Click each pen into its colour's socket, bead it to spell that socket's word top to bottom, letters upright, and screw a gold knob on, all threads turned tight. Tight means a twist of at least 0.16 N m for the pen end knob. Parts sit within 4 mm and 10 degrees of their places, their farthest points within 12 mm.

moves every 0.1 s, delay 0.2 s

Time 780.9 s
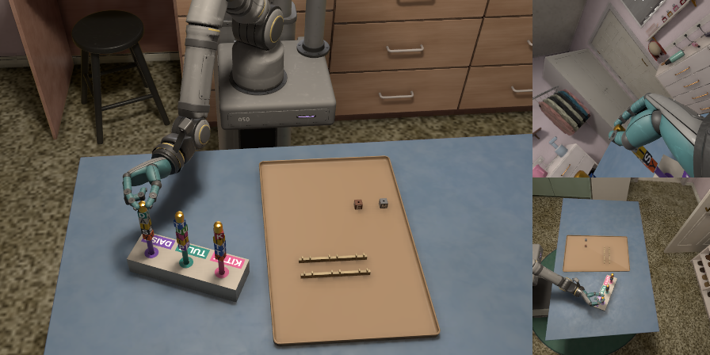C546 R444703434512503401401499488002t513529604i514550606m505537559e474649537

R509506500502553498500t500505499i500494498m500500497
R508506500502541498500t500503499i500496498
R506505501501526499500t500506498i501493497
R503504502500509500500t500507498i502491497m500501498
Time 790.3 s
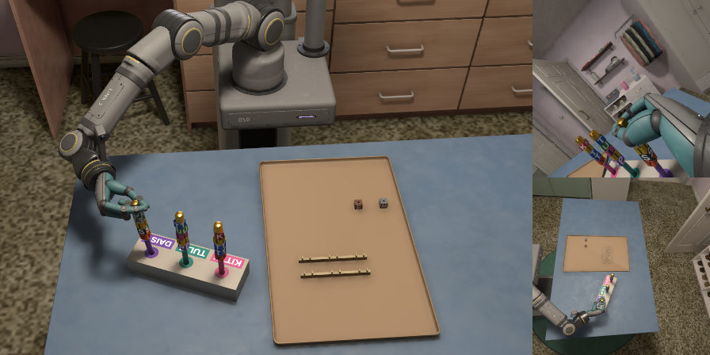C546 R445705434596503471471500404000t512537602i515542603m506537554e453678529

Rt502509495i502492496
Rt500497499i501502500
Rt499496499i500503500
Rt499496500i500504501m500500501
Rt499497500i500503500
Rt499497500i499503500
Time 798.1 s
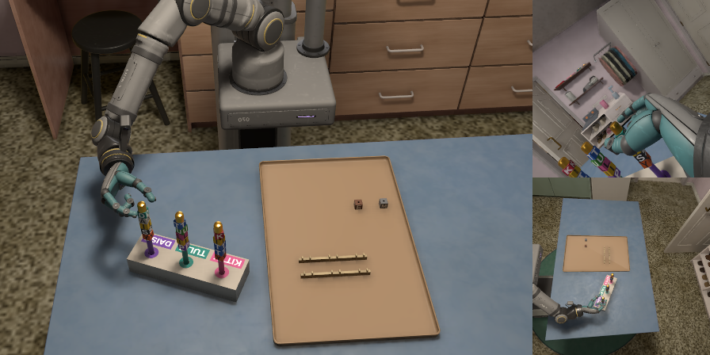C546 R444704435581504441441500419020t513517605i512562605m506537562e458662535

R500495500501500503500
R500489500502500507500
R500482500504500512500
R501476500505500516500
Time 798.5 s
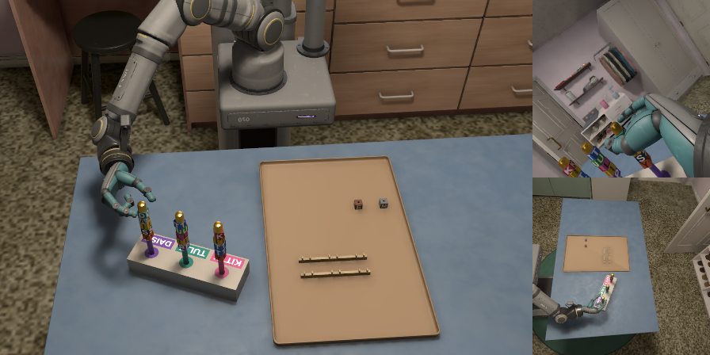C546 R444704435581504441441499419020t513517605i512562605m506537562e458661536

R501475500506499520500
R501477500506499522500
R501483500506499524500
R501488500507499524500
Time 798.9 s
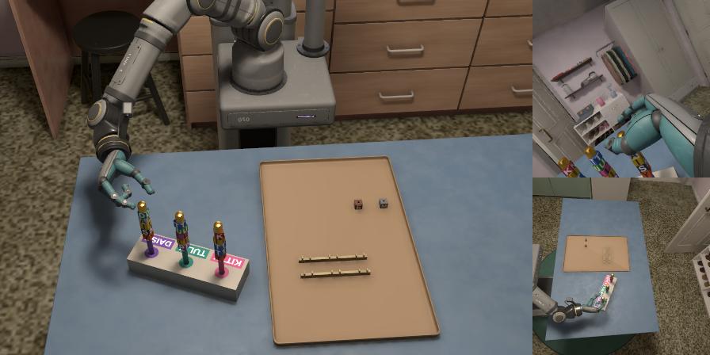C546 R444698435579519442442494419020t513517605i512562605m506537562e462656538

R501492499507499524500
R501494499507499524500
R502495499507500524500
R502496499507500524500
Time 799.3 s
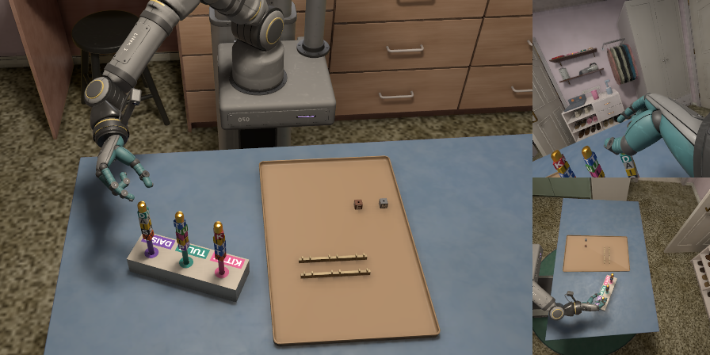C546 R444694435572543445445485418020t513517605i512562605m506537562e467651540

R502496500507500524500
R502496500507499524500
R502496499507499524500
R502497499507499525500
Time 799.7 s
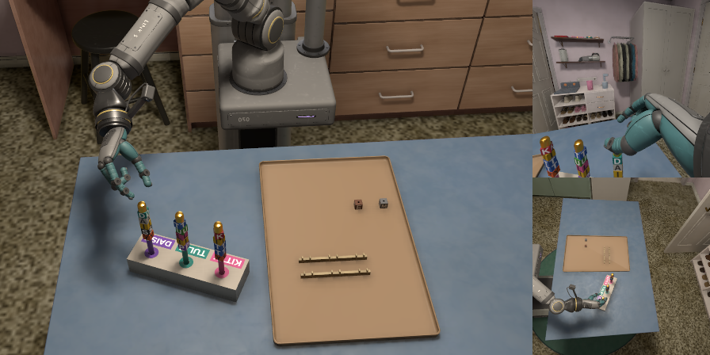C546 R444693435558564449451477416020t513517605i512562605m506537562e471648541

R502497499507499525500
R503497500507499524500
R503497500507499524500
R503497499507499524500
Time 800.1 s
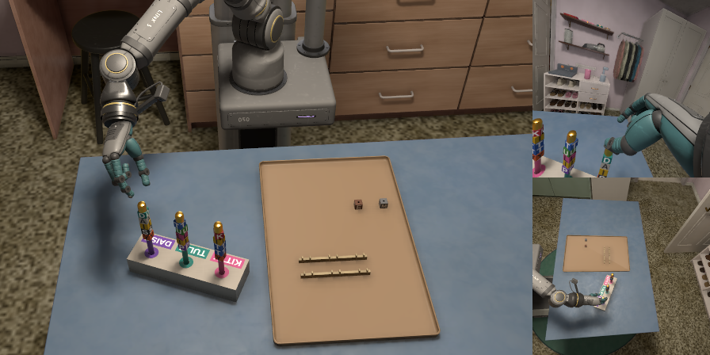C546 R444692435539580455459471414020t513517605i512562605m506537562e476645542

R503497499506500523500
R503497499506500521500
R502498500505500518500
R501500500504499514500
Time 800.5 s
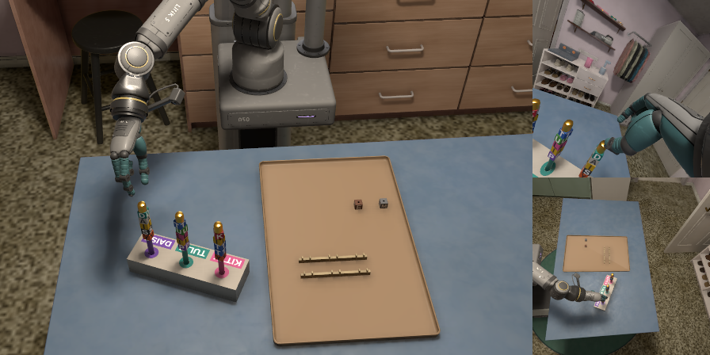C546 R444691435517591461467468411020t513517605i512562605m506537562e481643543

hold
R500501500501500504500
hold
hold
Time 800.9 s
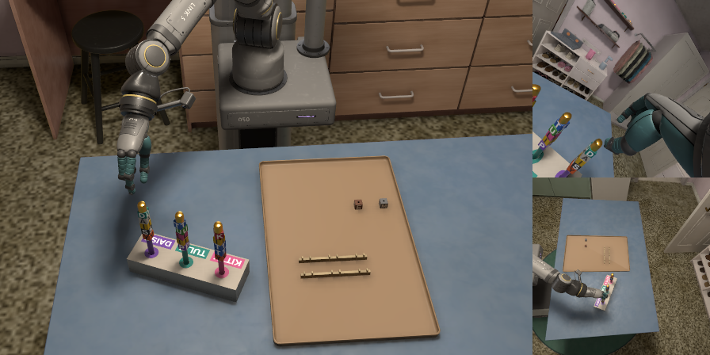C546 R444690435501594466473467409020t513517605i512562605m506537562e485643543

hold
hold
Rt513505500i500510500m499500504
Rt533521494i500528496m498509527
Rt542539481i504548484m497545543
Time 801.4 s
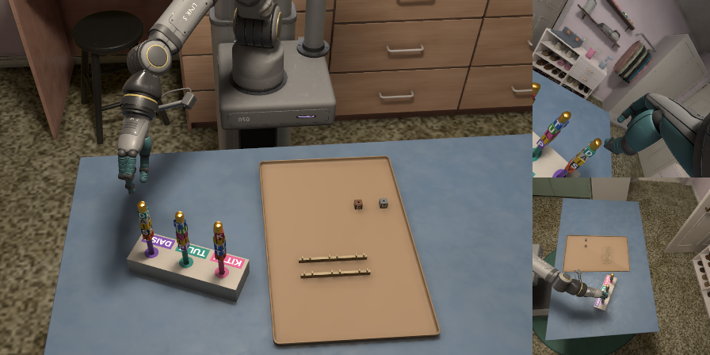C546 R444690435500594466473467409020t513517605i512562605m506537562e485642543

Rt530551468i509543481m498582524
Rt502553462i508529480m500581495
Rt488537472i506513488
Rt490515488i503503497m501510493
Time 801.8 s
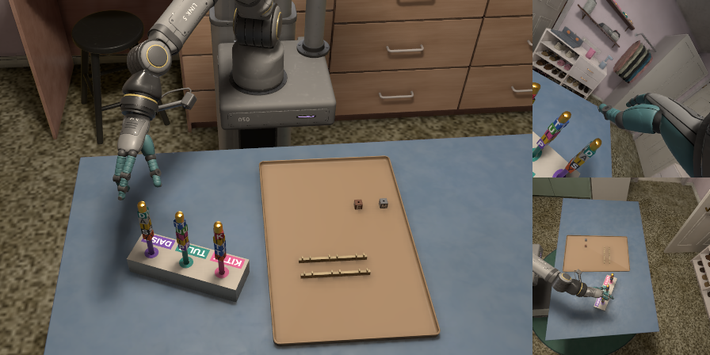C546 R444690435500594466473467409029t558552589i516607594m502579607e485642543

Rt496501500i498490509m500495504
Rt498488509i493465523m499464516
Rt492477512i492439522m500428501
Rt482467508i496435510m502424470
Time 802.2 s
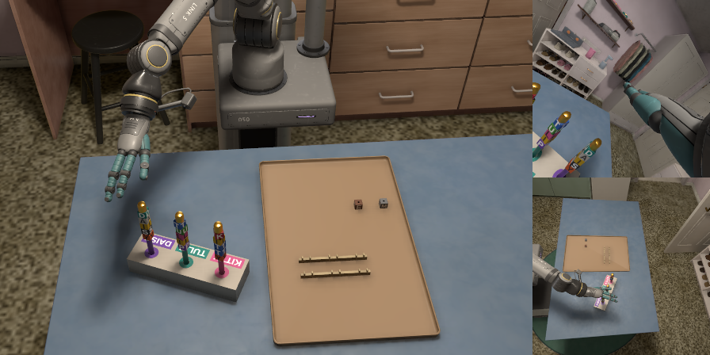C546 R444690435500594466473467409021t550585562i521616586m503622592e485642543

Rt473463497i499458501m503452461
Rt479475495
Rt487486497
Rt495495499m500499495
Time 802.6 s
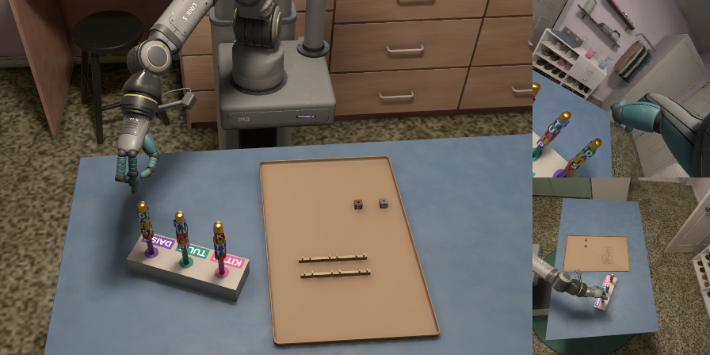C546 R444690435500594466473467409000t532554573i514548607m505539575e485642543

R500503500t498497499i500497499m500500496
R500510500
R500518499t498498498i501496499
R500525499m500500499
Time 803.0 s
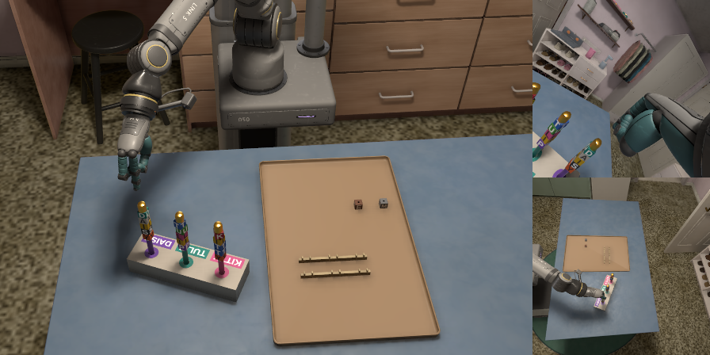C546 R444690435500594466473467409000t519539569i514543606m505536564e485643543

R500526499t499499499
R500523500
R500518501
R500512500
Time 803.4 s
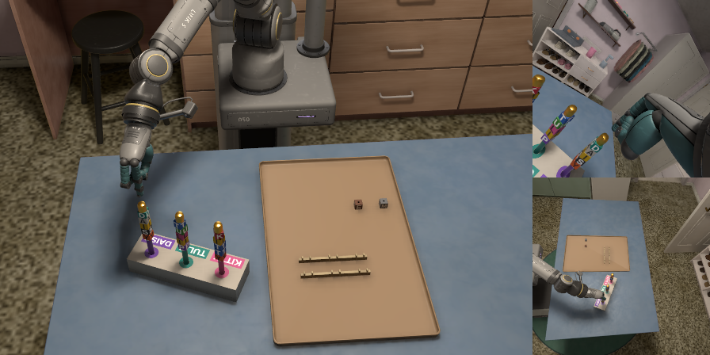C546 R444696435500594466473467409000t518537568i515541605m505536563e484643542

hold
hold
hold
hold
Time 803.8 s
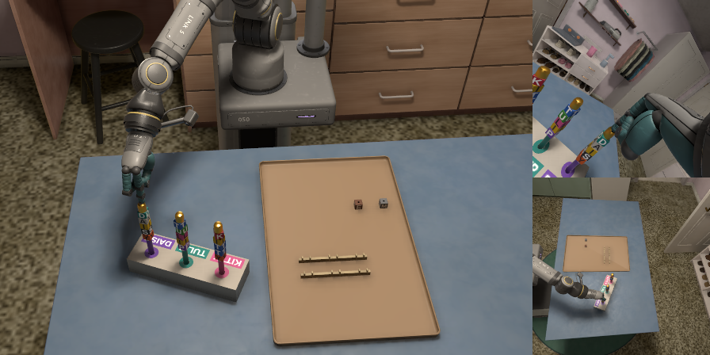C546 R444700435500594465473467410000t518537568i515540605m505536562e483644542

R500505500
R499506500
Ri499499500
hold
R500506500
hold
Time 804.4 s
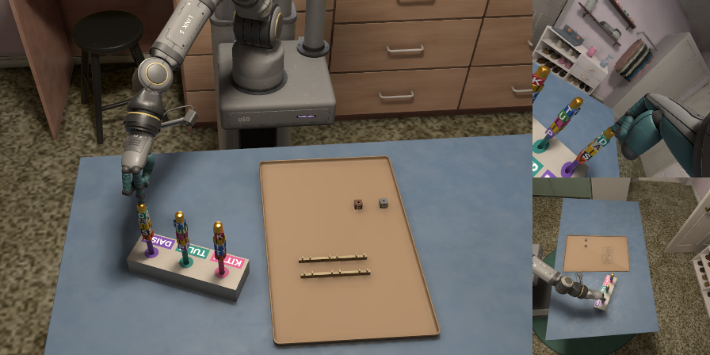C546 R444700435500594465473466410000t518537568i514541605m505536562e483644542

hold
R500508500i500498499
R500509499
R500510499i500497499
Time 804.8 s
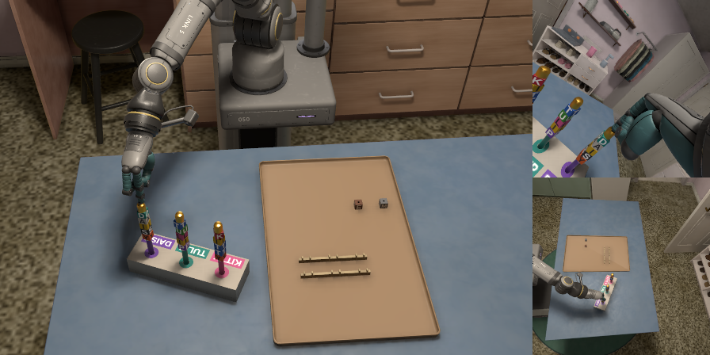C546 R444700435500594465473466410000t518537568i514541605m505536562e483644542

hold
Ri501495498
Ri500497499
Ri500497499
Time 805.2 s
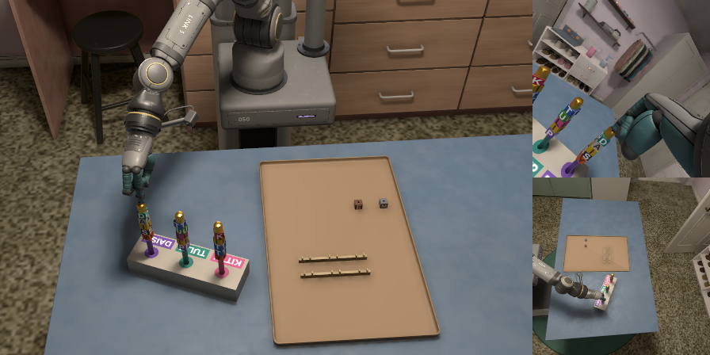C546 R444700435500594465473466410000t518537568i514542605m505536562e483644542

hold
hold
R500511499
R500512499i500497499
hold
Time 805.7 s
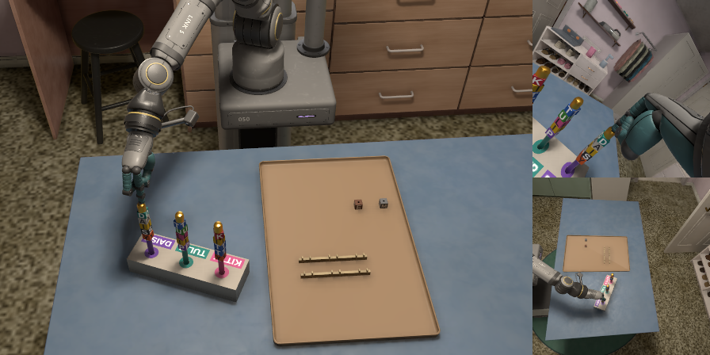C546 R444700435500594465473466410000t518537567i514541605m505536562e483644542

R500512499i500497499
hold
hold
hold
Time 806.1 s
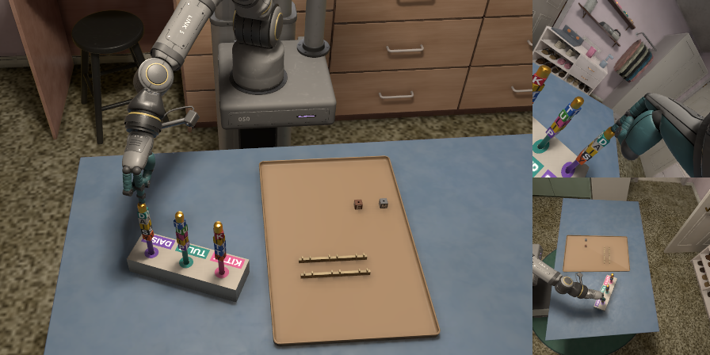C546 R444700435499593465473466410000t518537567i514541605m505536562e482644542

R500505499
R500498499e501499502
R500488500
R499478500i500497499
R500471501i500499500
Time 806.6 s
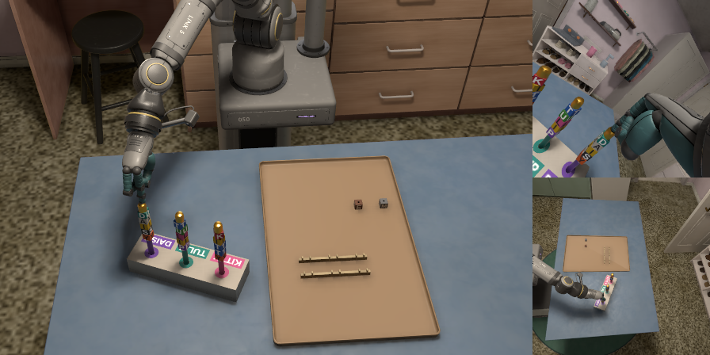C546 R445700435500594465473467410000t518537567i515539604m505536562e483644542

R500473501i500501500
R500482500
R499490500
Ri499504501
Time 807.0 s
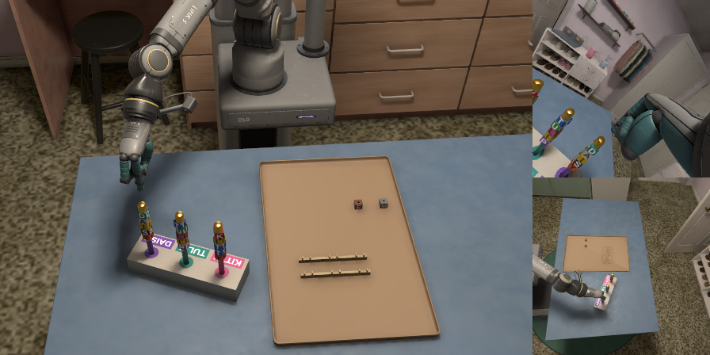C546 R445691435500594466473467409000t517537567i515538604m505536562e484643543

hold
hold
R500502500i500501501
hold
hold
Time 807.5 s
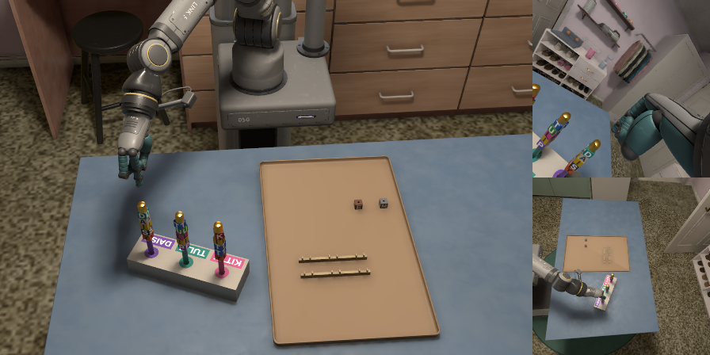C546 R444689435500594466473467409000t517537567i515538604m505536562e485642544

Rt500500507i499507502
Rt499493525i498524504
Rt497473536i498539502
Rt496457527i499540497
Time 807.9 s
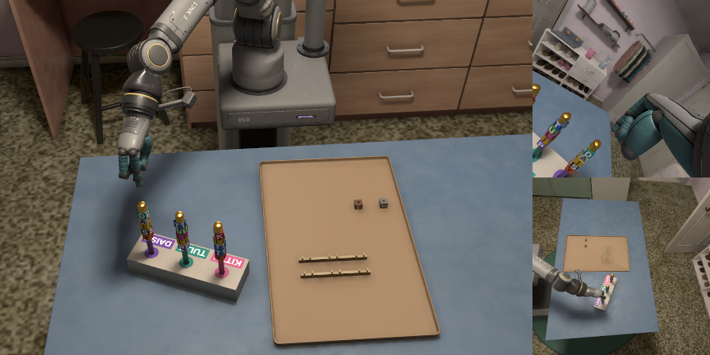C546 R445690435500594466473467409000t517537569i515541605m505536562e485642544

Rt497461512i500527496
Rt498476500
Rt499489498
hold
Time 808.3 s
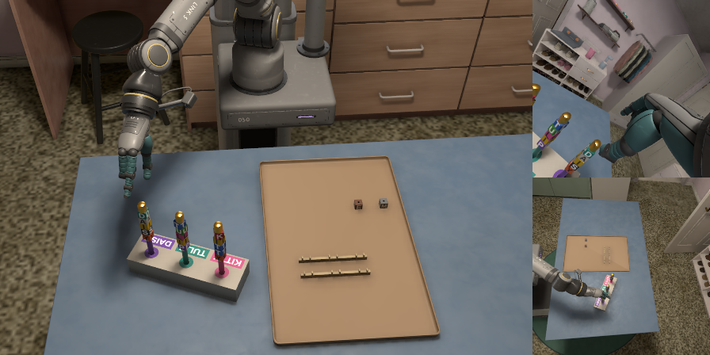C546 R445690435500594466473467409052t513496605i513586605m505536562e485642544

hold
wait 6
R499502500498501497500t500509501i500491501
R499503500495502494500t500515501i500486501
R498503501492503490500t500515501i500485501
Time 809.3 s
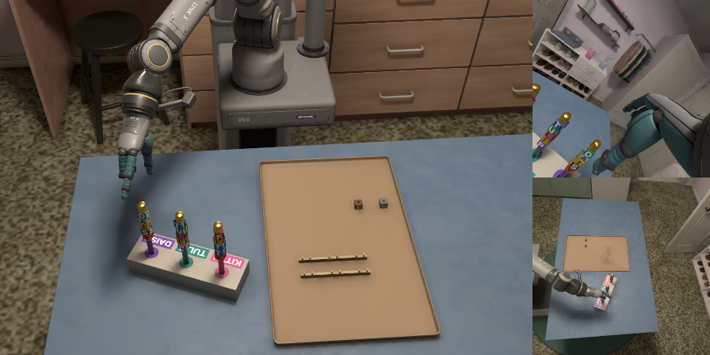C546 R445690435500594466473467409061t513490603i513589604m505536562e485642544

R498504502489504487500t500513500i500487500
R498504502487506484500t500513500i500487500
R498505502486507482500t500505500i500495500
R499506502485508481500t500506500i500496500m500500499
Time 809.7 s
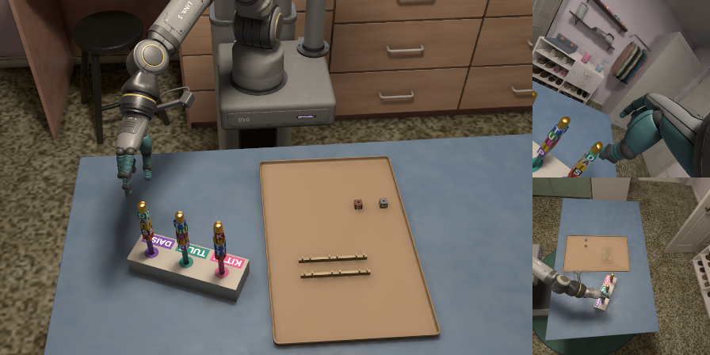C546 R444690435507591459468463413036t513506605i513571605m505536562e483642545

R499506502485508481500t500499500m499500500
R499507502485509481500t500503500i500496500m500500501
R499507502485510482500t500504500
R499507502484511482500
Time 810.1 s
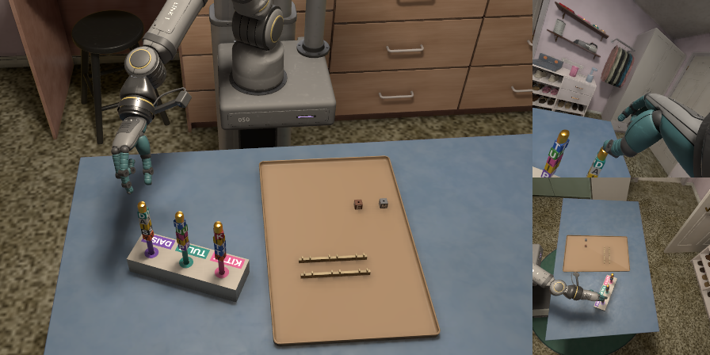C546 R445691435520581445454458422024t513513605i513564605m505536562e479641548

R499506502484511482500i500497500m500500499
R499506502485512482500t501506499i501492499m500500497
R499506501485513482500t500501500i500499500m500500499
R499506501485514483500i500502500m500500501
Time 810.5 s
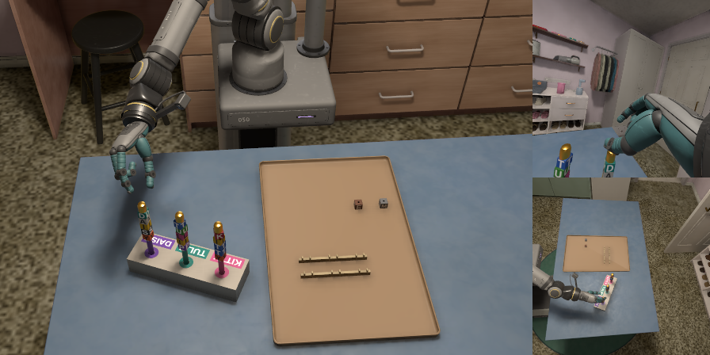C546 R445692435528566430437457435019t513517605i513561605m505536563e479641548

R500506501486514484500
R500506501486515484500
R500506501487515484500
R501506501487516484500
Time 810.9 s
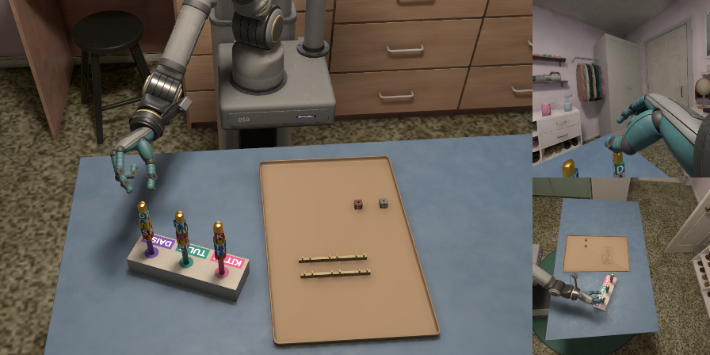C546 R445693435529548417422462451017t513518605i513560605m505536562e480642546

R501506501487517485500
R501506501488517485500
R501505501488518485500
R502505500488518485500
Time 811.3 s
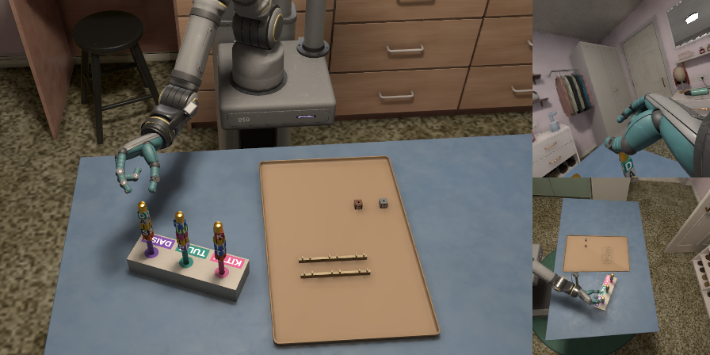C546 R445693435521531407409471470018t513518605i513560605m505536562e482643544

R502506500488518485500
R502506500489517485500
R501507500490515486500
R501510500492513489500
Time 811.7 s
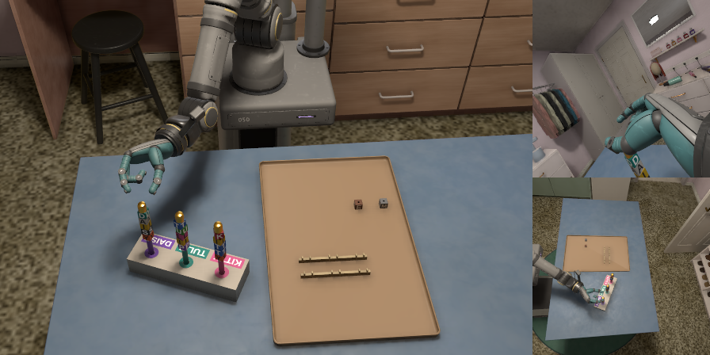C546 R445694436506516401402484491018t513518605i513560605m505536562e485644541

R501512500494510492500
R501515500496506495500
R500516500
R500517500
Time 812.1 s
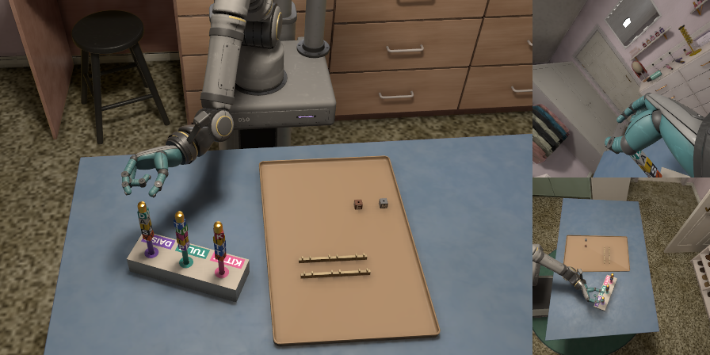C546 R445697436492506401400498508018t513518605i513560605m505536562e486647537

R500518499
R500517499
R499516499
R499512500
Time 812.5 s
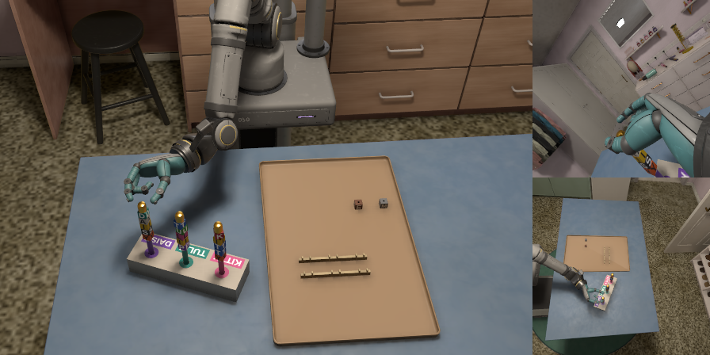C546 R445701436490505401400500510018t513518605i513560605m505536562e486648534

hold
hold
hold
R500501500
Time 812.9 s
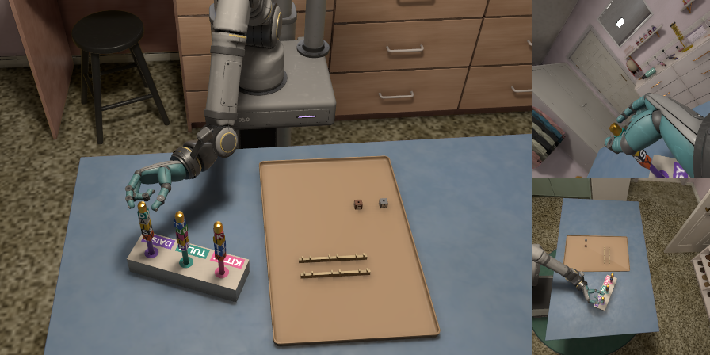C546 R445705436490505401400500510018t513518605i513560605m505536562e486650532

hold
R499501500500496500500t500504500i500496500
R498501499500489500500
R496501499500482500500t500502500i500499500
R496501499500477500500t500503500i500498500m500500498
R495502500500475500500t500501500i500499500m500501500
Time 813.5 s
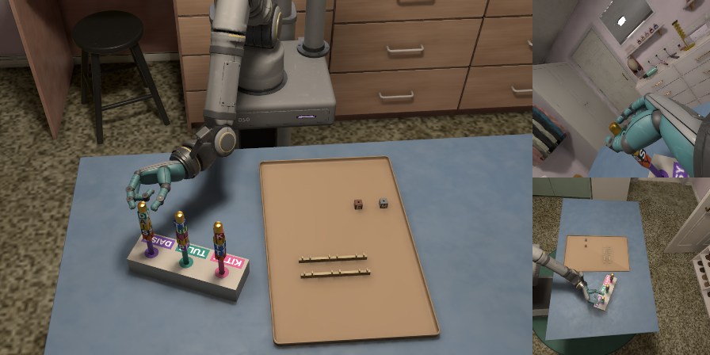C546 R445705435494505400400500506014t513521605i513558605m505536562e485650533

R496502500500475500500t500502499i500498499m500500499
R496502500500475500500t500501500i500499500m500500501
R496503500500474500500t499500500i499500500
R496503499500474500500
